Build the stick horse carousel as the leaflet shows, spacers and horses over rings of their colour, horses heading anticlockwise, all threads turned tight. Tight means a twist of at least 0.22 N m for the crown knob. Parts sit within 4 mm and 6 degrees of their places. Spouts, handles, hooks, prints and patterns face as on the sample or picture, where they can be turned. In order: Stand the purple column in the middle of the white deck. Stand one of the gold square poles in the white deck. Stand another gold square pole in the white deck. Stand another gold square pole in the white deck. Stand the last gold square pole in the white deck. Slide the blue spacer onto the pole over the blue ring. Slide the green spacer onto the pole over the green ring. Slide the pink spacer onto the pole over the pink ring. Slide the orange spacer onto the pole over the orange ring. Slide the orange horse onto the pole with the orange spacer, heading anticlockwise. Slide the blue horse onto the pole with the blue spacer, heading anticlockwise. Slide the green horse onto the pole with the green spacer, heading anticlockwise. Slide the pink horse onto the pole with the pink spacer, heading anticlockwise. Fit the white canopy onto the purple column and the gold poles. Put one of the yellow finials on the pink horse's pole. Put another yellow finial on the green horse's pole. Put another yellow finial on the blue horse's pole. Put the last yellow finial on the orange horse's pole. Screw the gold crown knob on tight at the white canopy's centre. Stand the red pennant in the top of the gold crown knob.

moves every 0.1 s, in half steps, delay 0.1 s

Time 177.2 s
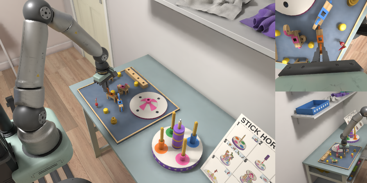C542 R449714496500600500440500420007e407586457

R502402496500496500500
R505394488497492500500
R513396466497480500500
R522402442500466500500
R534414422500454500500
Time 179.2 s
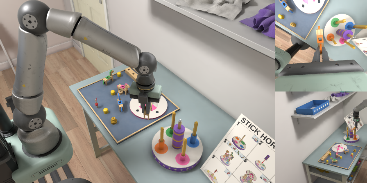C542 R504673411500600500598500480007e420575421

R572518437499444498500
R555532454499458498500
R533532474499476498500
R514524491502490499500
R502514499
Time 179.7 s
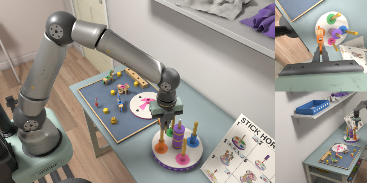C542 R519679398500600500598500519007e439583419

R500508500
hold
hold
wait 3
R500508500
R500516500498500501500
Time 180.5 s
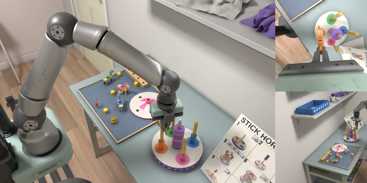C542 R519680398500600500598500519007e440583419

R502516499
R500514500
R500514500
R500518500
R499532498
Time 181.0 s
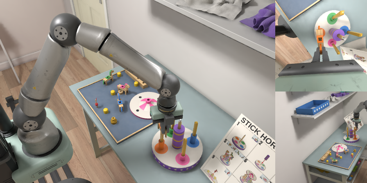C542 R519685398500600500598500519007e441585419

R500546497
R502554499e525518511
R500558500
R500556500
R500548500
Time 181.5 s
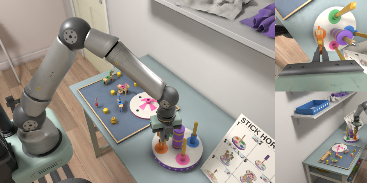C542 R519699397500600500598500519007e447589421

R500532500
R500518500
R500508500
hold
R500502500
hold
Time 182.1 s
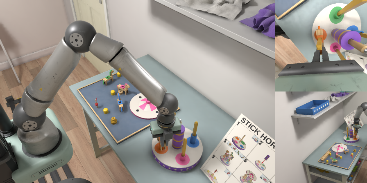C542 R519705397500600500598500519007e451592421

R500502500500500500514
hold
R500500500
hold
hold
hold
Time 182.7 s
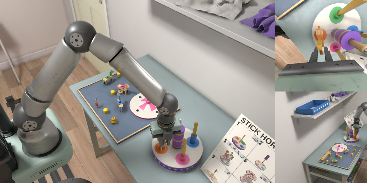C542 R519705397500600500598500519021e451592421

R500490500
R498474501
R500444503
R495418507500500500505
R484410527
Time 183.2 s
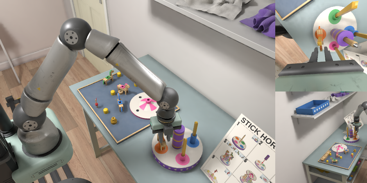C542 R519699397500600500598500519021e448589420

R469422550500498500500e435464516
R454456578
R442488599498498501500
R437512605
R436528607500498500500
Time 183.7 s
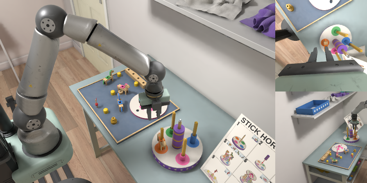C542 R507683417500600499598500521026e431580424

R436536607
R436540604501498502500
R437540605e477500535
R439540604500498500500e480504541
R437542605500496500500e482508541
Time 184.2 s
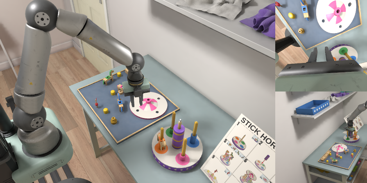C542 R491692443500600500598500522026e421578431

R436542604e484510543
R436540604
R439538604500498500500
R442534596
R450528584501498502500
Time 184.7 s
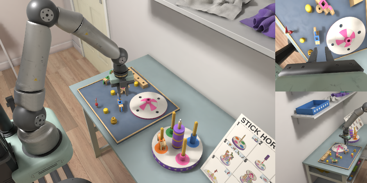C542 R472704474500600499597500524026e417581443

R467516554
R484508527
R493502511
hold
R500500503
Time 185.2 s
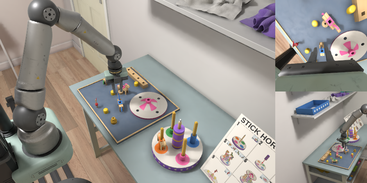C542 R466708485500600499597501525026e415583450

hold
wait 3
R500508500
R500520500502500499500
R501534502
R502542499e512520527
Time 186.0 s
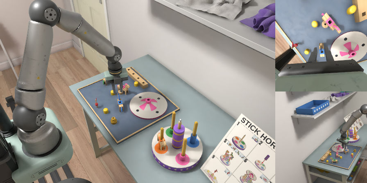C542 R466710485500600500597500525026e415584451

R502536499e509518523
R500524500e509512514
R500512500
hold
hold
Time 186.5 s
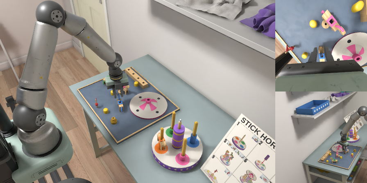C542 R466718485500600500597500525026e418588455

R500500500500502500474
hold
hold
hold
hold
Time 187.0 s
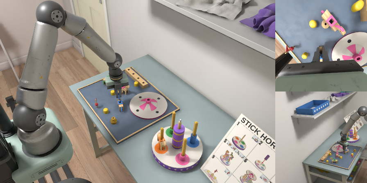C542 R466718485500600500597500524007e418588455

hold
R500494500
R502486499
R511468491
R526448481
R548434464
R568428450
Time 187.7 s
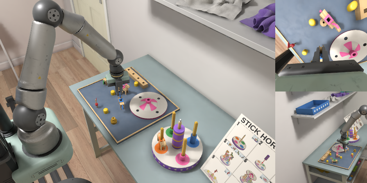C542 R469711483500600500597500524007e417585451

R577430443500502500500
R580432440
R582432439500502500500
R582432439e518498477
R580434440499502498500
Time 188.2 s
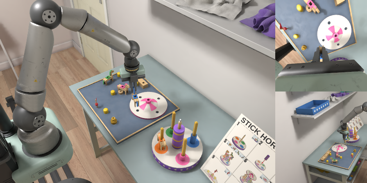C542 R487693469500600501597500523007e421581440

R580434440
R582436439500502500500
R583444437
R588458434500502500500
R595472430
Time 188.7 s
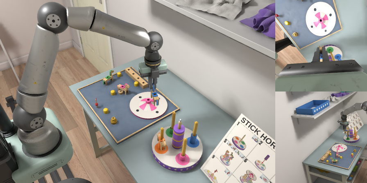C542 R512674451500600500598500521007e429582435

R597488429500502500500
R597498429e577548492
R597504429499502498500
R592512433499504498500
R576532441
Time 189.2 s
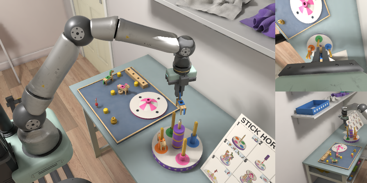C542 R536670433500600500598500520007e450594432

R556550458
R532544479
R512528492
R502514499
hold
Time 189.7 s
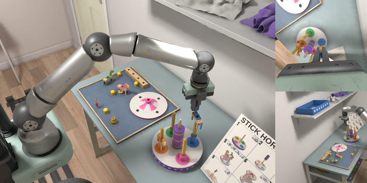C542 R552680422500600500598500518007e462605427

R500502500
hold
hold
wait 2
R500508500
R498516501503502500500
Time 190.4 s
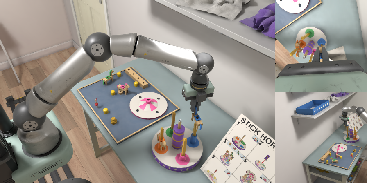C542 R552681422500600500598500518007e463606427

R498516501
R500514500
R500514500
R500518500
R500532500
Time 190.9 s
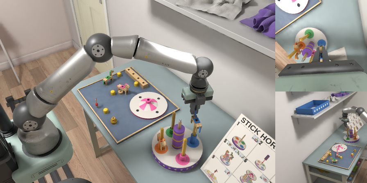C542 R551685422500600501598500518007e463606427

R501546502
R501554502
R500556500e512522511
R500556500
R501548502
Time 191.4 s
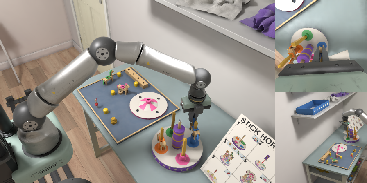C542 R552699422500600501598500517007e466610429

R500534500
R500520500
hold
hold
R500502500500500500514
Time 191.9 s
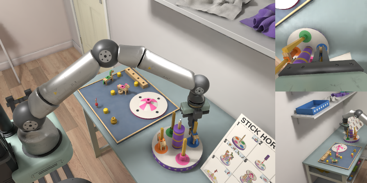C542 R552705422500600501598500518007e468613429

R500500500
hold
hold
hold
hold
R500486500
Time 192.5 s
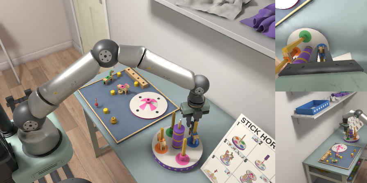C542 R552705422500600501598500518021e467613429

R500472500
R497454503500498500500
R492444509500494500505
R475460529500484500500
R456482553500472500500
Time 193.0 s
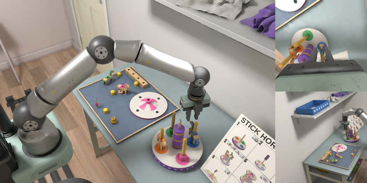C542 R551696423500600501598499520026e465609429

R437496577500458500500
R423498591500450500500e442454536
R416500599498446501500
R415502601498444501500
R416504599500446500500
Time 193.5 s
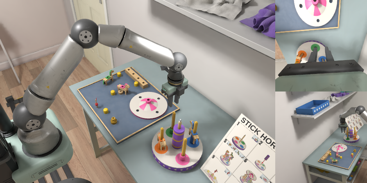C542 R533693444500600501583500556026e451597436

R415506601500446500500
R415510601500444500500
R416514599500446500500e459484526
R416518599500446500500e463490531
R416518599500446500500e469496529
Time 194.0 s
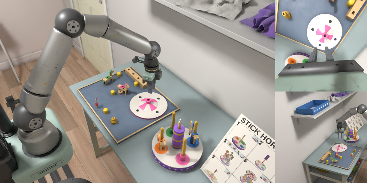C542 R507696474500600500539500592026e438590442

R418518598500446500500e474500528
R418518598500446500500e475502529
R415518601501446502500e477506532
R415518601501446502500
R418518598500446500500
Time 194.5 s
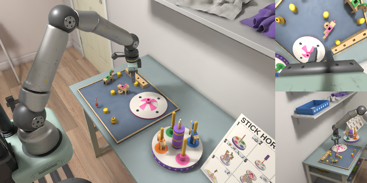C542 R484701501500600500487500599026e430590450

R418518598500446500500
R416518599500446500500
R417518597500446500500e479526546
R423516589500450500500e479526544
R435512575500458500500e484526537
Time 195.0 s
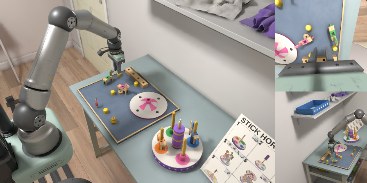C542 R464706526500600500443500582026e425596462

R460508549501474502500
R479504525503488500500
R492500509502494499500
R497500503
hold
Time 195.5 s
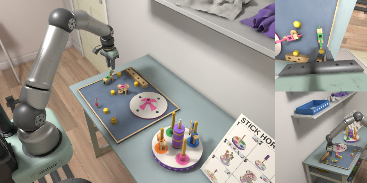C542 R453708538500600500426500567026e423600468

hold
R500500500
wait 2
R500510500
R500520500
R502534499498500501500
